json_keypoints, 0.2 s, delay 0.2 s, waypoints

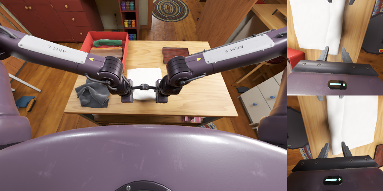R 375 -73 79, 31 14 -94, 95 0 31, 41. L 377 65 78, 31 -14 -94, -95 0 -31, 42. Base. Head 0 63. Camera 98 0 603, 46 0 -89, 0 -100 0
{"right": {"points": [338.4, -89.5, 191.6, 346.1, -72.8, 69.1, 404.6, -73.1, 88.2]}, "left": {"points": [340.0, 82.0, 190.5, 347.8, 65.1, 68.0, 406.4, 65.4, 87.2]}, "base": [0.0, 0.0, 0.000], "head": [-0.001, 1.100]}

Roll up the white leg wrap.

{"right": {"points": [338.6, -89.5, 176.7, 346.1, -72.8, 54.2, 404.6, -73.0, 73.2]}, "left": {"points": [345.2, 82.0, 175.6, 352.8, 65.1, 53.1, 411.4, 65.3, 72.2]}, "base": [0.2, 0.1, 0.000], "head": [0.000, 1.099]}
